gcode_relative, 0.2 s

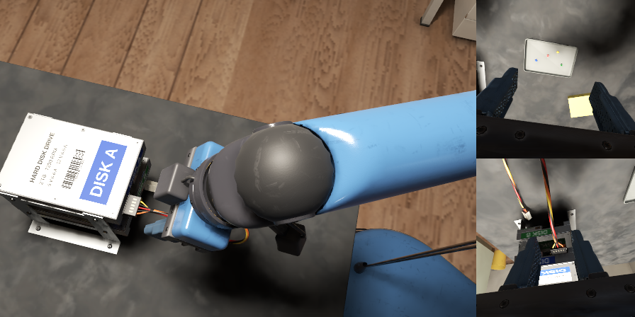R 544 -17 123, 50 -1 -87, 1 100 0, 42. L 557 194 161, 0 0 -100, 0 100 0, 94. Camera 455 127 665, 4 -38 -92, -97 -22 5

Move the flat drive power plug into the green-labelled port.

T1 G91 G1 X12.4 Y-0.1 Z-10.5
